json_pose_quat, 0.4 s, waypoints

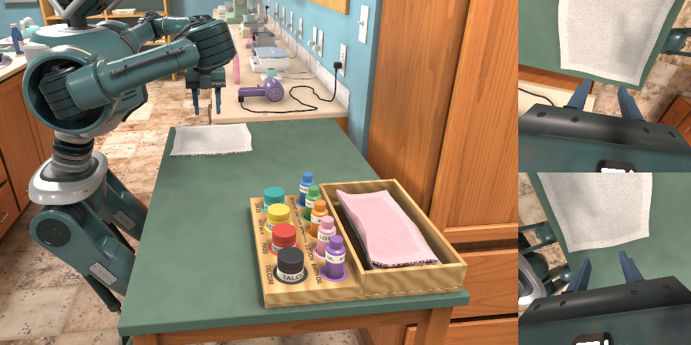R 320 75 139, -1 5 -100, 100 1 -1, 51. L 316 286 138, 0 -5 -100, -100 -1 0, 50. Base. Camera 358 -1107 522, 8 89 -45, 99 -10 -2
{"right": {"position": [0.320, 0.075, 0.139], "rotation": [0.024, -0.702, -0.712, -0.015], "gripper": 0.051}, "left": {"position": [0.316, 0.286, 0.138], "rotation": [0.019, 0.712, -0.702, 0.020], "gripper": 0.050}, "base": [0.000, 0.000, 0.000]}

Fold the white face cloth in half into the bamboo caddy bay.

{"right": {"position": [0.321, 0.080, 0.017]}, "left": {"position": [0.322, 0.291, 0.017]}}
